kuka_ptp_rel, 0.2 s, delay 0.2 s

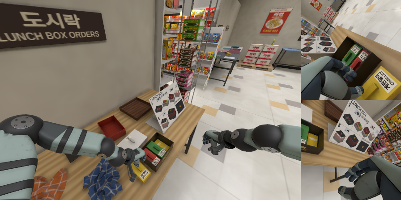R joints 156 45 20 127 34 5 -34, 471 -250 222, 0 0 -100, 98 18 0, 21, tips 13 23 104, 18 56 106, 3 56 105, -10 57 102. L joints 115 34 46 127 27 26 -49, 432 80 97, 0 -1 -100, -79 61 -1, 22, tips 13 -22 105, 18 -57 106, 4 -56 105, -11 -57 103. Torso joints 742. Base. Camera 142 6 694, 83 5 -56, 7 -100 0

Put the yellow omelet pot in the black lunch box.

R: PTP_REL {A1 0.09, A2 -0.02, A3 0.02, A4 0.11, A5 0.05, A6 0.04, A7 0.09}
R: GRIP(21.3)
L: PTP_REL {A1 0.09, A2 0.16, A3 -0.05, A4 0.22, A5 0.00, A6 0.09, A7 -0.03}
